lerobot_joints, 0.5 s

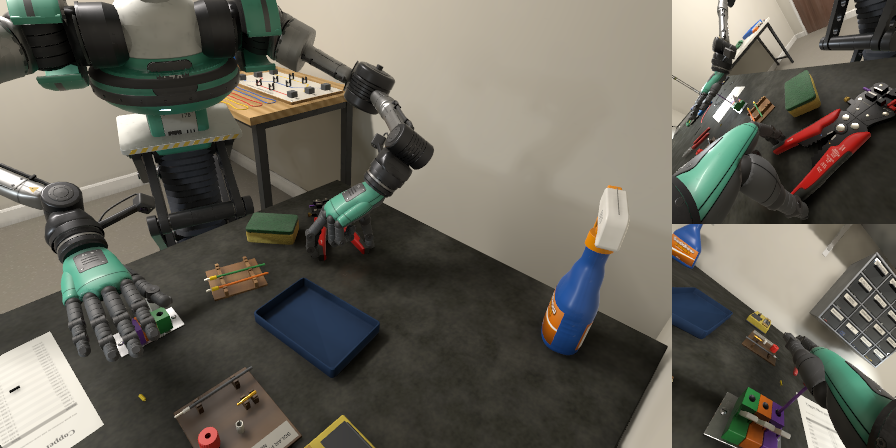R joints 89 53 -109 104 -1 -37 96, 615 -150 37, 45 11 -89, 86 21 46, 30, tips 55 104 75, 27 143 97, 4 154 102, -18 145 97, -40 123 85. L joints 62 45 -56 75 102 -83 -83, 519 206 17, 1 -3 -100, 23 97 -2, 94, tips 15 8 124, 23 -102 125, 6 -101 125, -10 -40 66, -21 -39 59. Torso joints 224. Base. Camera 1059 -67 457, -76 36 -54, 43 90 0
{"right_j1.pos": 89.5, "right_j2.pos": 52.6, "right_j3.pos": -108.9, "right_j4.pos": 104.2, "right_j5.pos": -1.0, "right_j6.pos": -37.3, "right_j7.pos": 96.1, "right_grip.pos": 31, "right_thumb_x.pos": 55.4, "right_thumb_y.pos": 103.8, "right_thumb_z.pos": 74.8, "right_index_x.pos": 26.6, "right_index_y.pos": 143.5, "right_index_z.pos": 96.9, "right_middle_x.pos": 4.0, "right_middle_y.pos": 153.7, "right_middle_z.pos": 102.2, "right_ring_x.pos": -17.6, "right_ring_y.pos": 144.7, "right_ring_z.pos": 97.4, "right_little_x.pos": -40.0, "right_little_y.pos": 122.7, "right_little_z.pos": 85.3, "left_j1.pos": 62.3, "left_j2.pos": 45.2, "left_j3.pos": -55.7, "left_j4.pos": 75.4, "left_j5.pos": 102.5, "left_j6.pos": -83.3, "left_j7.pos": -83.1, "left_grip.pos": 98, "left_thumb_x.pos": 15.2, "left_thumb_y.pos": 7.9, "left_thumb_z.pos": 124.1, "left_index_x.pos": 23.2, "left_index_y.pos": -101.5, "left_index_z.pos": 125.1, "left_middle_x.pos": 6.1, "left_middle_y.pos": -101.5, "left_middle_z.pos": 125.3, "left_ring_x.pos": -9.6, "left_ring_y.pos": -40.0, "left_ring_z.pos": 65.7, "left_little_x.pos": -20.9, "left_little_y.pos": -39.1, "left_little_z.pos": 59.4, "t1.pos": 224.1, "forward.pos": 0.0, "left.pos": 0.0, "turn_left.pos": 0.0}

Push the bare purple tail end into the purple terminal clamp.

{"right_j1.pos": 87.6, "right_j2.pos": 52.1, "right_j3.pos": -108.4, "right_j4.pos": 103.1, "right_j5.pos": -3.4, "right_j6.pos": -37.2, "right_j7.pos": 97.5, "right_grip.pos": 32, "right_thumb_x.pos": 55.5, "right_thumb_y.pos": 104.1, "right_thumb_z.pos": 75.1, "right_index_x.pos": 26.7, "right_index_y.pos": 142.7, "right_index_z.pos": 97.4, "right_middle_x.pos": 4.1, "right_middle_y.pos": 153.8, "right_middle_z.pos": 102.4, "right_ring_x.pos": -17.6, "right_ring_y.pos": 144.9, "right_ring_z.pos": 97.2, "right_little_x.pos": -39.3, "right_little_y.pos": 122.5, "right_little_z.pos": 85.9, "left_j1.pos": 62.4, "left_j2.pos": 45.0, "left_j3.pos": -55.8, "left_j4.pos": 75.1, "left_j5.pos": 102.4, "left_j6.pos": -83.4, "left_j7.pos": -83.2, "left_grip.pos": 98, "left_thumb_x.pos": 15.1, "left_thumb_y.pos": 7.6, "left_thumb_z.pos": 124.2, "left_index_x.pos": 23.3, "left_index_y.pos": -101.6, "left_index_z.pos": 125.1, "left_middle_x.pos": 6.2, "left_middle_y.pos": -101.8, "left_middle_z.pos": 125.3, "left_ring_x.pos": -9.7, "left_ring_y.pos": -40.0, "left_ring_z.pos": 65.7, "left_little_x.pos": -21.5, "left_little_y.pos": -39.2, "left_little_z.pos": 59.0, "t1.pos": 223.9, "forward.pos": 0.1, "left.pos": -0.1, "turn_left.pos": 0.0}
